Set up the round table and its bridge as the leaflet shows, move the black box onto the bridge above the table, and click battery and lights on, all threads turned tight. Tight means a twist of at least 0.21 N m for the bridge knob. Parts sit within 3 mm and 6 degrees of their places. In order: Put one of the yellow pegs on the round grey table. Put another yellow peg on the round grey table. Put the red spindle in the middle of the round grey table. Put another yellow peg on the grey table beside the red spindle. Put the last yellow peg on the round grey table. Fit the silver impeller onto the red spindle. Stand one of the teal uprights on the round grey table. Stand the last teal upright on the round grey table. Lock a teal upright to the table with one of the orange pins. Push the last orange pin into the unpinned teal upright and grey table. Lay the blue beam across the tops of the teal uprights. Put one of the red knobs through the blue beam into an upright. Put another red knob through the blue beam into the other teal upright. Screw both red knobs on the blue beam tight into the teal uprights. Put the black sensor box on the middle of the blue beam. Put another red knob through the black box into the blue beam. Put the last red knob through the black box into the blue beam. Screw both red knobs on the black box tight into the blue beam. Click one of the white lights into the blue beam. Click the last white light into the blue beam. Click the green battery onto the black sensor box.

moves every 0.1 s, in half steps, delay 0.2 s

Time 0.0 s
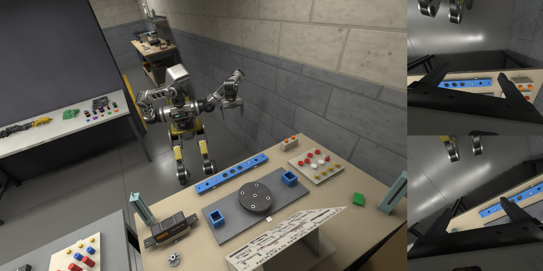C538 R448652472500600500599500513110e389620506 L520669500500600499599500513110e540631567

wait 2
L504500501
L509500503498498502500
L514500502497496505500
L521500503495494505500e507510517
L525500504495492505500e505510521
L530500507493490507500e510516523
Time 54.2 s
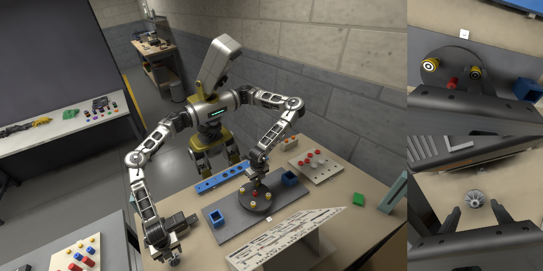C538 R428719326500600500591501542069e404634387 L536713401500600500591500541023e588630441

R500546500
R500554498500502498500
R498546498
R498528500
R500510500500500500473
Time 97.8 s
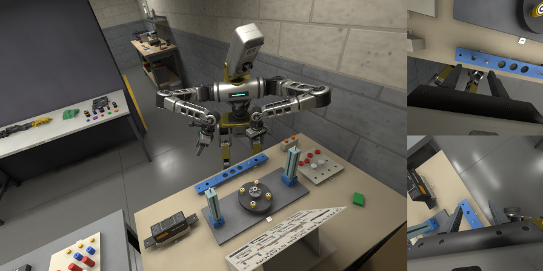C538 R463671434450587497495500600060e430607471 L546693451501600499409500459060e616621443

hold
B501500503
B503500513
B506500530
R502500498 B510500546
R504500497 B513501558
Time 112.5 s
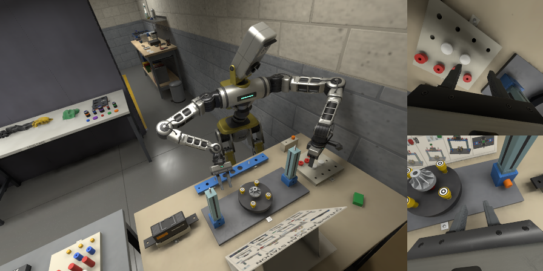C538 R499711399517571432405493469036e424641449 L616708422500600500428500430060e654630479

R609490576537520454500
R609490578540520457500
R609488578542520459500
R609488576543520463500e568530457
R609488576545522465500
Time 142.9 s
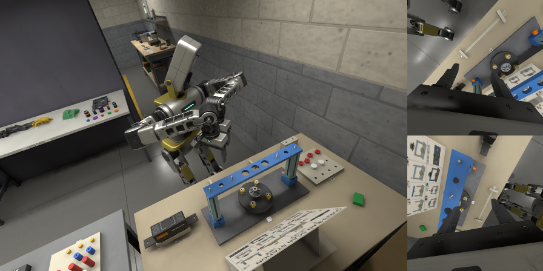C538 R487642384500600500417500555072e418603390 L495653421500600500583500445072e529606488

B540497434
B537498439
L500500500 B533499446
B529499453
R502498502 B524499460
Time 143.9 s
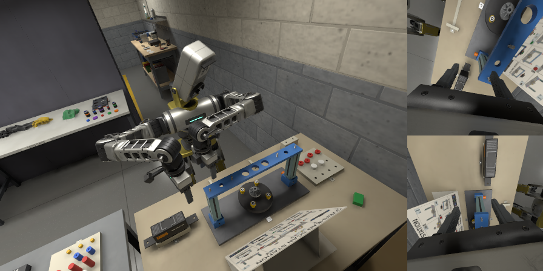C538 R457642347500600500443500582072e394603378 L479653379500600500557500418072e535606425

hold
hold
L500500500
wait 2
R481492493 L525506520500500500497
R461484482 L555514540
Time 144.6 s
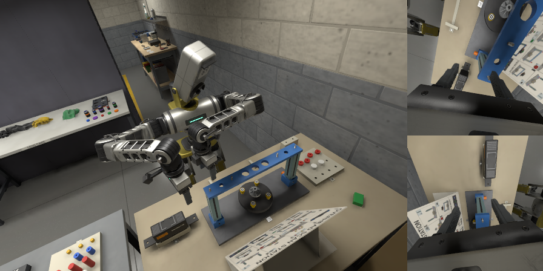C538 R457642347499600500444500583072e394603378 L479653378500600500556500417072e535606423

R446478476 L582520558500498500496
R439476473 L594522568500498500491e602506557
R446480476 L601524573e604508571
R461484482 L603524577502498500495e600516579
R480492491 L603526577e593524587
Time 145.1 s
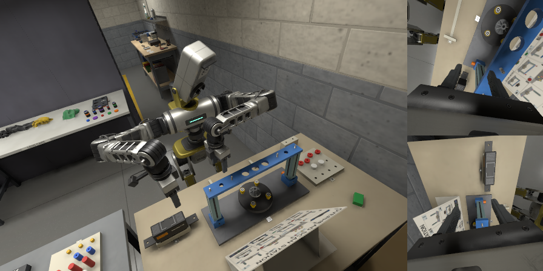C538 R446638342500600500444500583072e388604379 L494657389500600499557499418060e553607431

L603526575502498500495e586528596
L603526575502498500500e577530605
L605526577502498500496e567532615
R500500500 L605526575e556536623
L605526573502498500497e542542627
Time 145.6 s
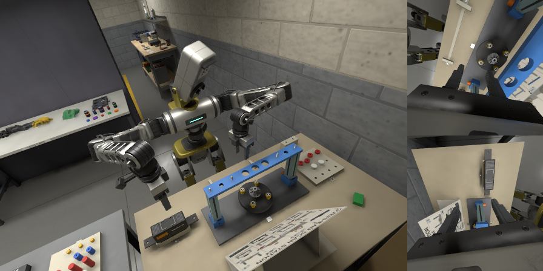C538 R441636340500600500444500583072e386604380 L522664409500600499558499419050e577613456

L606530568e528542629
L609534562
L612536553502498498500
L615542547
L615546538500498500500
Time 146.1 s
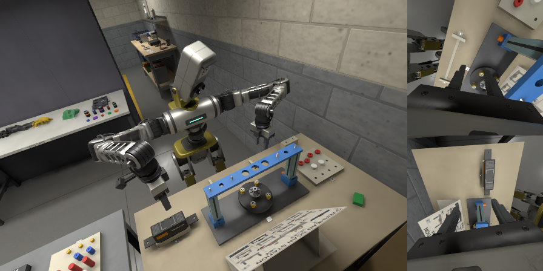C538 R441636340499600500444500583072e386604380 L550672428499600499559500420043e587624490

L618548532500498500500
L618548530
L618550528500498498500
L618550528
L620550528500498498500
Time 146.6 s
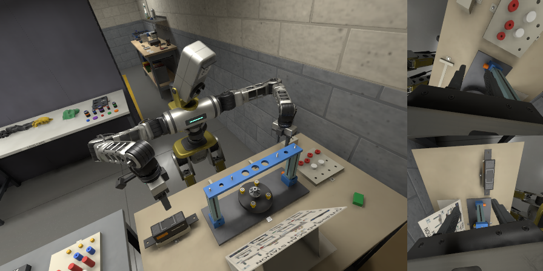C538 R441636340500600500444500583072e386604380 L581684439499600500561500421043e584632511

L620550528
L619552526500498498500
L617552526
L617550526500498498500
Re500500500 L616552526e515500443
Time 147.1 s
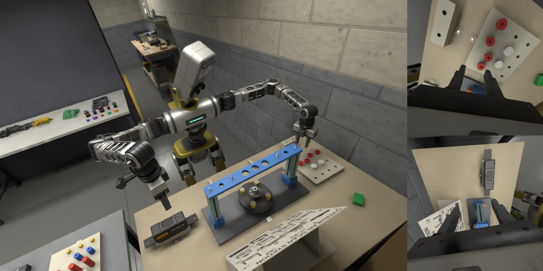C538 R441636340500600500444500583072e386604380 L612697447499600500562500422043e584634512

L605556522500498498500e515502431
L571556513e509512442
L529556504
L508536499
hold
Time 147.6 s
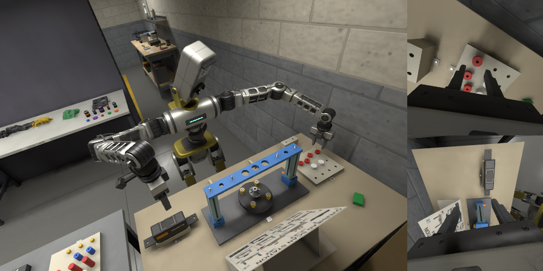C538 R441636340499600500444500583072e386604380 L638712453499600500564501423043e587635499

hold
hold
L500516498
L500532498
L502538500
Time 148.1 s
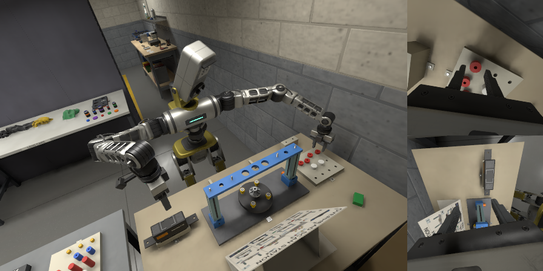C538 R441636340499600500444500583072e386604380 L639717453500600500563500423043e587637497

L502532500
L500518500
L500506500500500500473
hold
hold
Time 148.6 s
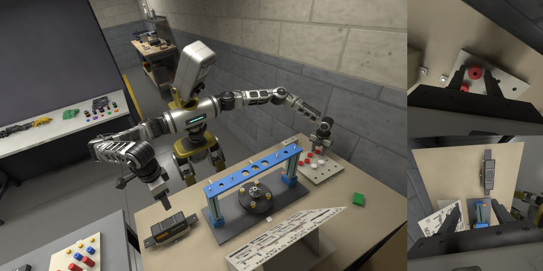C538 R441636340499600500444500583072e386604380 L639724453500600500563500423043e587640493

hold
L500494500
L498470498
L491442495
L457428486
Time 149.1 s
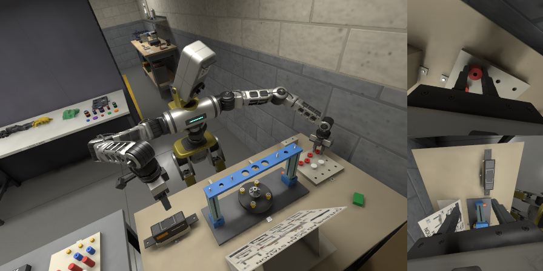C538 R441636340499600500444500583072e386604380 L639723453500600500563500423029e587639493

L423428476
L404432469
L400434467
L397436466
L397436466
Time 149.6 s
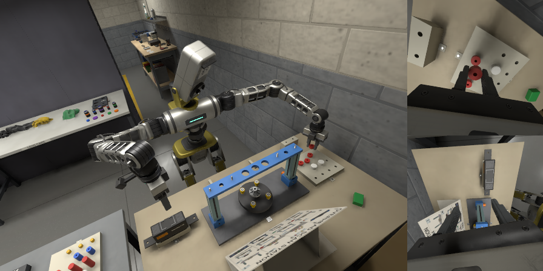C538 R441636340499600500444500583072e386604380 L623705447501600500563499423029e585634506

L395438466
L395438466
L395438466
L395436466
L395436464e508482460
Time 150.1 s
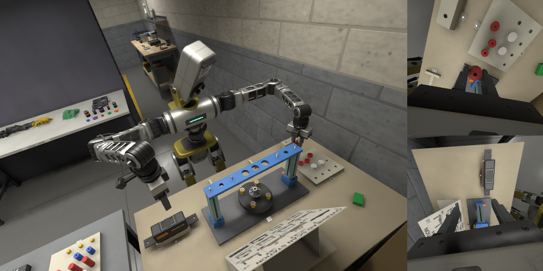C538 R441636340499600500444500583072e386604380 L595688438501600499564499423029e584632510

L395438464e508474450
L395438464e509468440
L397440464
L396444458
L395450452
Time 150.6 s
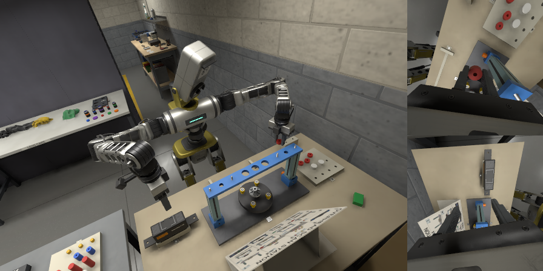C538 R441636340499600500444500583072e386604380 L568670429501600499564499423029e587627500

L396458442e485452395
L397464435
L400472429
L401480426
L403484422e442468392
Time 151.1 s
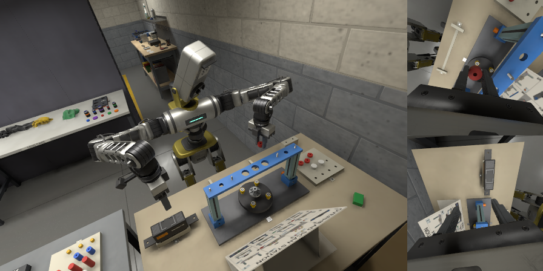C538 R441636340499600500444500583072e386604380 L540659414500600500564500423029e584616474

L404486420e433470397
L404486420e426476404
L404488420e419482412
L406488420e410484419
L406486420
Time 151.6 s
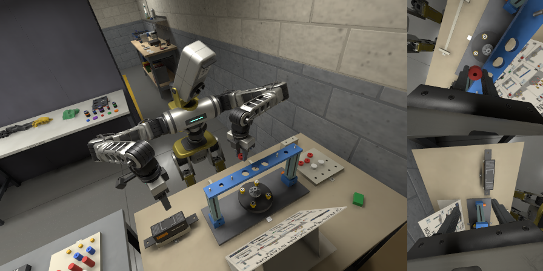C538 R441636340499600500444500583072e386604380 L514654393500600500564500423029e568608445

L406486420
L406488420
L408490419
L415496426e378506460
L446520452
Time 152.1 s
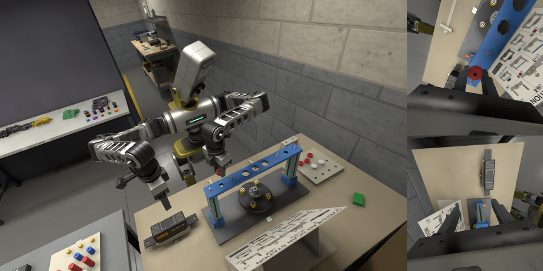C538 R441636340499600500444500583072e386604380 L488651372500600501564501423029e541606425

L478540479
L501532492
L504512497
hold
hold
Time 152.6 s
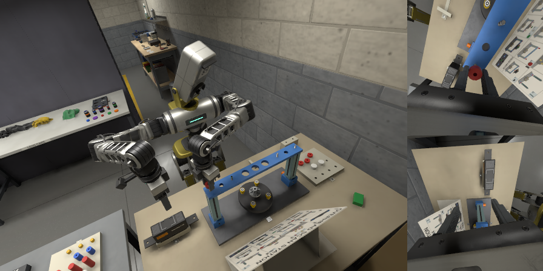C538 R441636340499600500444500583072e386604380 L479656363500600500564500423029e524609419

hold
L500502500
L500506500
L500510500
L500512500
L500512500
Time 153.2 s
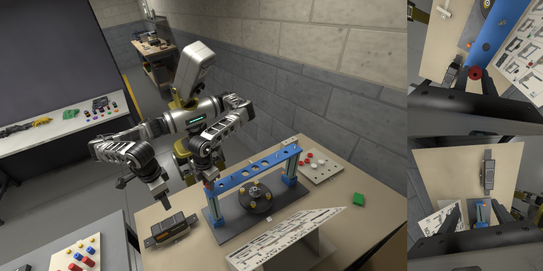C538 R441636340499600500444500583072e386604380 L479657363500600500563500423029e524610419

L500510500
L500510500
L500512500
L500510500
L500510500
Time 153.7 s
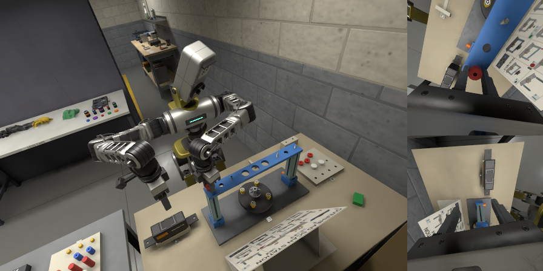C538 R441636340499600500444500583072e386604380 L479660363500600500564500423029e525612418

hold
hold
hold
L500504500500500500513
hold
hold
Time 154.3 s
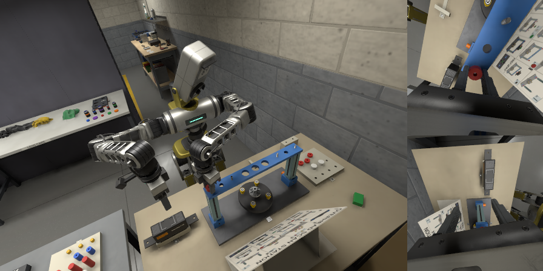C538 R441636340499600500444500583072e386604380 L479661363500600500563500423040e525612418

hold
L500486500
L500466500
L503448506500498500500
L513440518500492500500e508460513
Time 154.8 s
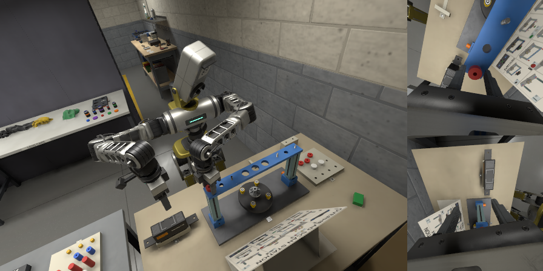C538 R441636340499600500444500583072e386604380 L479660363500600500564500423042e525612418

L531460540500482500500
L551498565500470500500
L566528583502462500500
L571538592502458500500
L572540596502456500500e605498560
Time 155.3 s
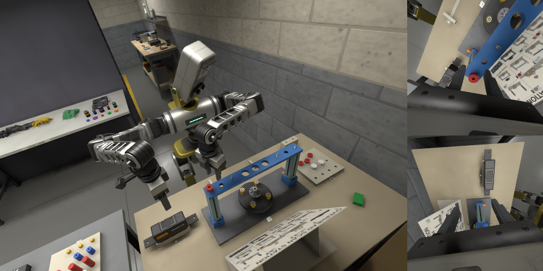C538 R441636340500600500444500583072e386604380 L487652373500600499575499434042e535605423

L572540598502456500500e596498568
L572540598502456500500e591504575
L574540598502456502500e583512580
L574538598502456502500
L572538598500456500500
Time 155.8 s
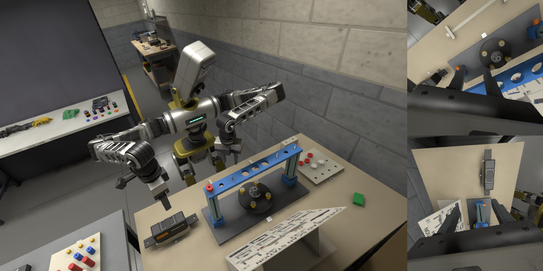C538 R441636340499600500444500583072e386604380 L506662399500600499595500469042e562605440

L574540596500456500500
L576540595502456500500
L579540591502456500500
L586540582502454500500e539548634
L594542572502452500500e524556640
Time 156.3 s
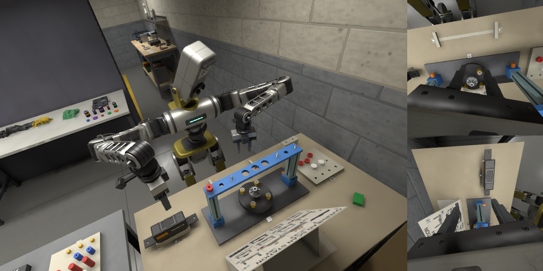C538 R441636340500600500444500583072e386604380 L526673425500600499600500510042e581612467

L602542557502452500500e509560636
L608544544502454500500
L616544528502456498500
L621542519502456498500
L622542513502456498500
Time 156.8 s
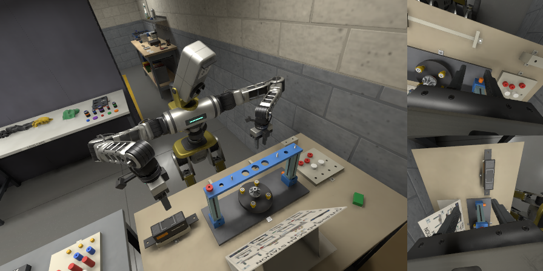C538 R441636340500600500444500583072e386604380 L552684441499600500586501551042e586627502

L621542511500456498500
L623542511500456498500
L623540511500456498500
L623540511502456498500
L623542511502456498500
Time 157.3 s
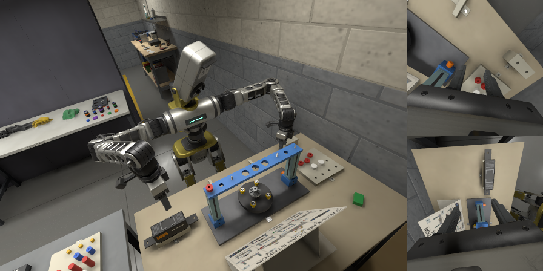C538 R441636340500600500444500583072e386604380 L584695444499600500559501581042e582634516

L623542509500456498500
L621542509500458498500
L617544510500458498500
Re500500500 L596550507500466498500e514492445
L555556503500480498500
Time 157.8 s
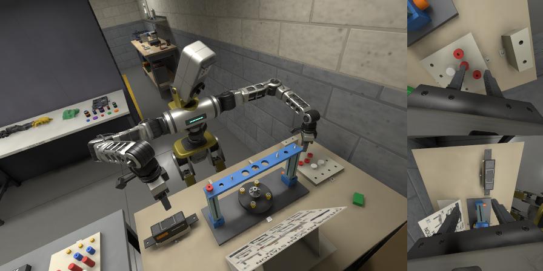C538 R441636340499600500444500583072e386604380 L616706447499600500522500597042e584633511

L522546499
L504528501
hold
hold
L502516500
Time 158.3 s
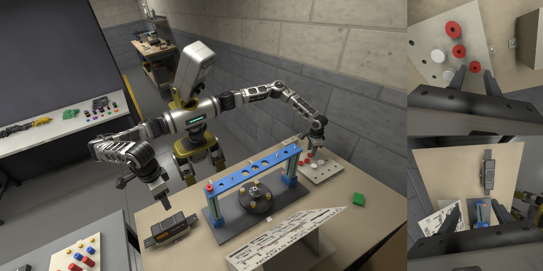C538 R441636340499600500444500583072e386604380 L626717448499600500510500600042e587633501

L502532500500500498500
L500538500
L500532500
L500518500
L500506500500500500474
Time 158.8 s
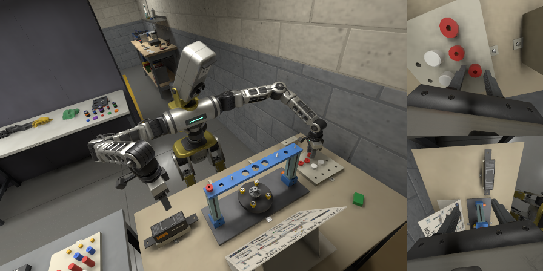C538 R441636340499600500444500583072e386604380 L626723448500600500510500600042e587634499

hold
hold
hold
R502500502500498500491 L500494500
R513504508500484500500 L500472500
R527508516500466500482 L495444495500498500500
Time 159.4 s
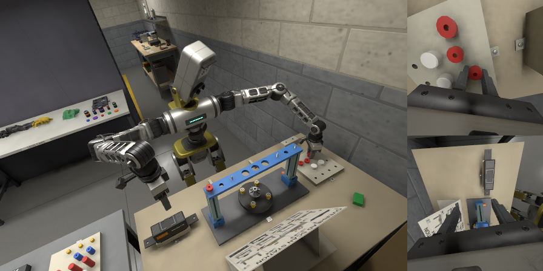C538 R441636340499600500444500583072e386604380 L626724449500600500510500600028e587635498

R538510524500450500500e515498496 L477422479500486500500
R547512531500440500492e519498495 L458412464500472500500
R552514534502436500500e525500492 L446408454500464500500
R554514534502434500500e527502490 L441410449500460502500
R554514532500434498500e529504489 L439412449500460502500
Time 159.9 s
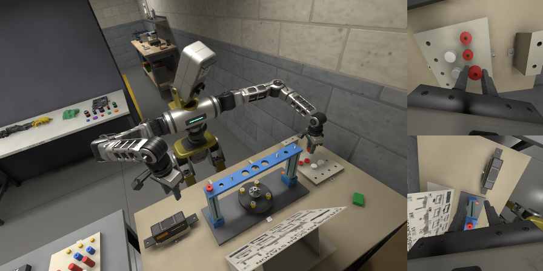C538 R452639347499600500412499548040e391604378 L619704442501600499492501600028e586632504

R554514532500434498500e531504489 L439414447500460500500
R554514532500434500500e535504490 L441414447502460500500
R554514532500434500500e537504490 L441412449500460502500
R552514532502434500500e537504492 L439412449500460502500
R552514534502434498500 L439412447500460500500
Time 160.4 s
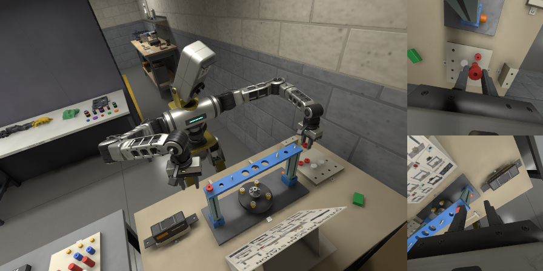C538 R465642354499600499400499494040e397605376 L604682429501600500460500591028e587627500

R552518532500436498500 L439412447500458500500
R547526529500442500500 L439412449500458500500
R529538518500464500500 L441416449500460502500e487450445
R511546506500486500500 L446428452500464502500
R500534500 L463474469500476500500
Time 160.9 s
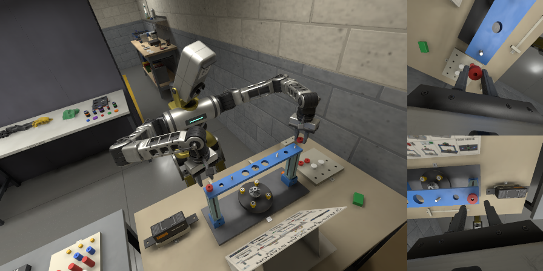C538 R478648363500600500419500441040e408607374 L588659415500600500428500570028e586618488

L484522486500490500500
L498532498
hold
hold
hold
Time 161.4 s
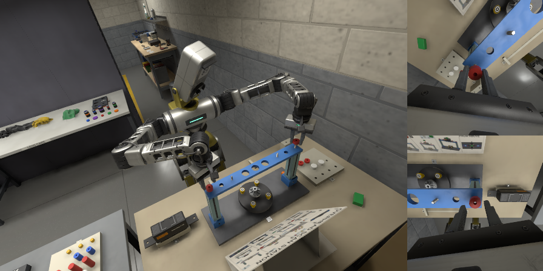C538 R479653363500600500421500439040e408610373 L581656410500600500419500559028e584613480

L502502500
L502504500
L500508502498498498500
L500510502
L500510502500500500500
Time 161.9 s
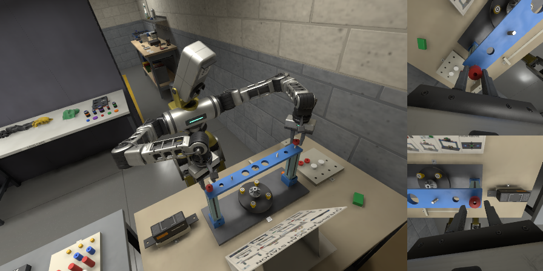C538 R479653363500600500421500439040e408610373 L581657409500600500419500559028e585613480

L500510500
L500510500
L500510500
L500510500
L500512500
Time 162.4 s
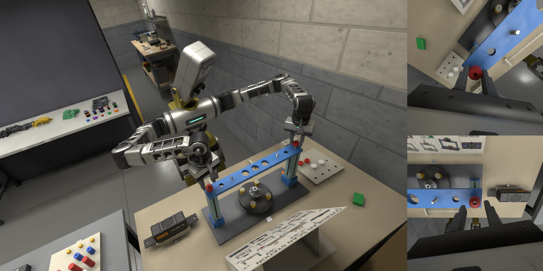C538 R479653363500600500421500439040e408610373 L581659410500600500419500558028e585615481

L500510500
L500506500
hold
hold
R500518500
R500534500e493510497
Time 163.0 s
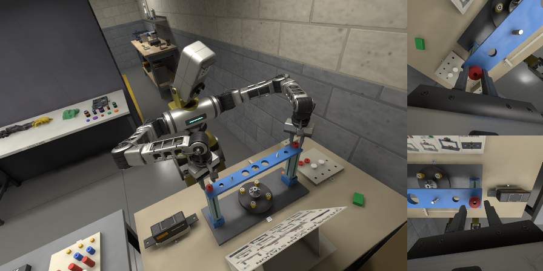C538 R479653363500600500421500439040e408610373 L581661410500600500419500558028e585615481

R500538500e493510497
R502532500
R502520500
hold
hold
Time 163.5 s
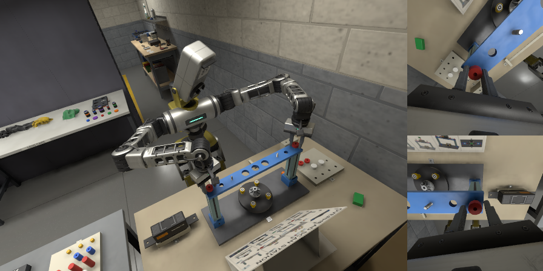C538 R479661363500600500421500439040e408613372 L581661410500600500419500558028e585615481

R500500500500500498480
hold
hold
hold
R500500500502508500500 L500502500500508500500
R500500500502542500500 L500502500500544500500
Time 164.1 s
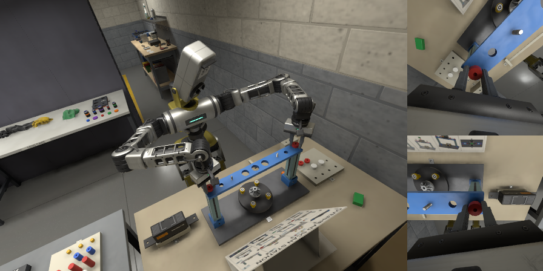C538 R479661363500600500421500439029e407613372 L581661410500600500419500558028e585615481

R500500500500576500500 L500502500500582500500
R500500500500594500500e499486504 L500502500500602500500e500500498
R500500500500598500500 L500500500500606500500
R500500500500600500500 L500500500500606500500
R500500498500600500500e501486504 L500500500500606500500
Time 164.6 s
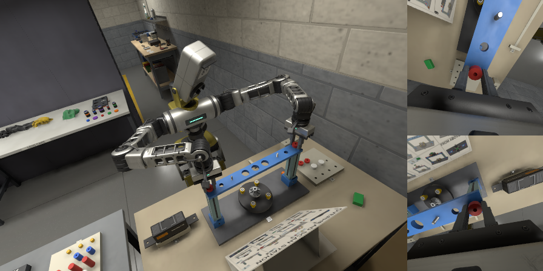C538 R479661363500600500402500482029e407612372 L582661410500600500457500590028e585616481

R500500498500598500500 L500500500500604500500
R498500500500598500500 L500500500500604500500
R498500500500598500500e501484506 L500500500502606500500e500500498
R498500500500600502500 L500500500500606500500
R500500500500600502500 L500500500500606500500
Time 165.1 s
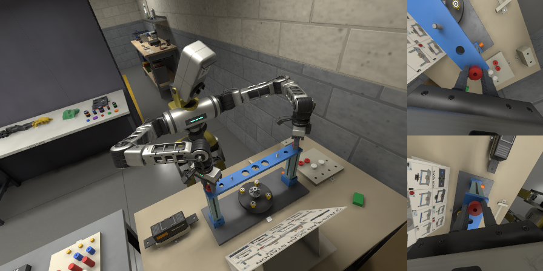C538 R479661363501600500426501567029e407609373 L581661410500600499551500586028e586617481

R500500500500598502500e503482506 L500500500502606500500e500502498
R498500500500598502500 L500500500502604500500
R498500500500598502500 L500500502500604500500
R498500500500598502500e503482508 L500500502502606500500e500502500
R498500500500600500500 L500500502502606500500
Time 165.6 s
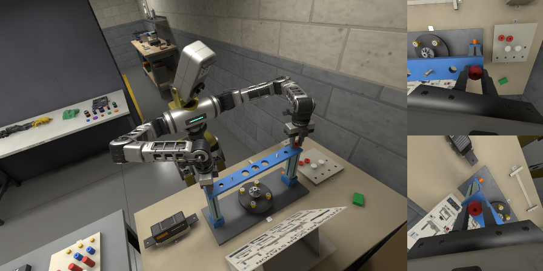C538 R479661363500600500509500600029e407604375 L581661409500600500600500506028e586618481

R498500500500600500500 L500500500502606500500
R498500500500598502500e506480509 L500500500502606500500e500502498
R500500500500598502500 L500500502502604500500
R500500500500598502500 L500500502502604500500
R500500502500598502500e506480511 L500500500502606500500e500500500
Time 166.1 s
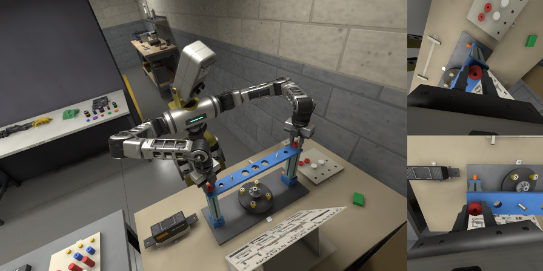C538 R479662363500600500584500554029e408600377 L581661410500600500560500420028e586619481

R498500502500598502500 L500500500502606500500
R498500502500600502500 L500500500502606500500
R500500500500600502500e508478513 L500500500502606500500
R500500500500598502500 L500500502502606500500
R500500502500598502500e511476517 L500500502502606500500e500500502
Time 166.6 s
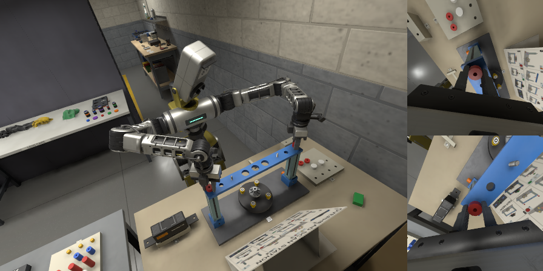C538 R479662363500600500594500466029e409595379 L581661410500600500468500405028e586620480

R498500502500598502500 L500500500502604500500
R500500500500592502500 L500500500502598500500
R500500500500558500500 L500500500502562500500
R500500500500522500500 L500500500502522500500
hold
